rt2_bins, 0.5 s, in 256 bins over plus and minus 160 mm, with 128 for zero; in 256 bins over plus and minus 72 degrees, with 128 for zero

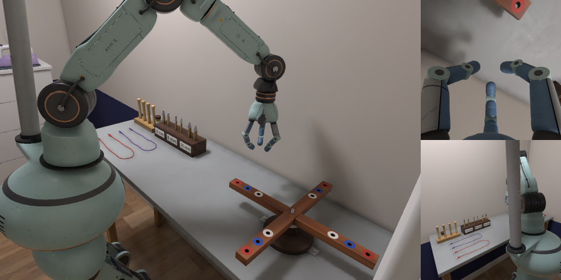R 425 -324 171, -4 -3 -100, -2 100 -3, 36, tips 0 -28 145, 22 13 144, -22 13 144. Base. Camera -256 -752 575, 65 62 -44, 70 -71 3

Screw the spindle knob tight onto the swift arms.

0 118 223 129 128 127 142 169 128 116 132 142 136 135 114 136 135 128 128 128
